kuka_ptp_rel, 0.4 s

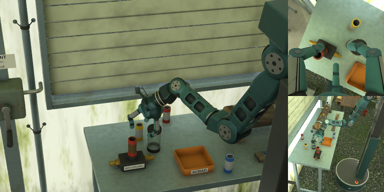R joints -26 18 85 41 -66 108, 508 291 160, 29 20 -94, -1 -98 -21, 68, tips 0 -42 152, 37 21 152, -37 21 152. Torso joints 837. Base. Camera -963 666 1254, 82 -21 -53, -23 -97 2

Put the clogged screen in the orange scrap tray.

PTP_REL {A1 -3.35, A2 -5.73, A3 3.61, A4 7.72, A5 5.34, A6 -15.23}
GRIP(68.5)
